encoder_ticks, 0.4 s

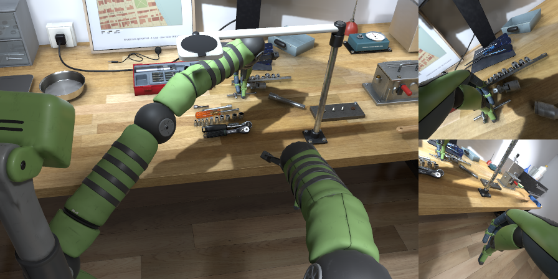R joints -19 8 7 118 -56 39 58, 550 -125 824, 0 0 -100, 100 0 0, 26, tips 15 21 147, 23 61 144, 6 61 143. L joints -10 60 -1 28 -49 76 60, 862 257 816, -2 -3 -100, -65 -76 3, 16, tips 15 -26 147, 23 -57 144, 6 -57 143. Torso joints 168. Camera -140 -351 1628, 60 45 -66, 60 -80 0
1835,2140,2122,3386,1415,2489,2712,26,15,21,147,23,61,144,6,61,143,1931,2728,2032,2372,1495,2916,2731,16,15,-26,147,23,-57,144,6,-57,143,168

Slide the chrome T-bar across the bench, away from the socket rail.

1835,2140,2122,3386,1415,2489,2712,26,15,20,147,23,61,144,6,62,144,1932,2725,2031,2385,1495,2907,2737,17,15,-26,147,23,-56,143,6,-57,143,167
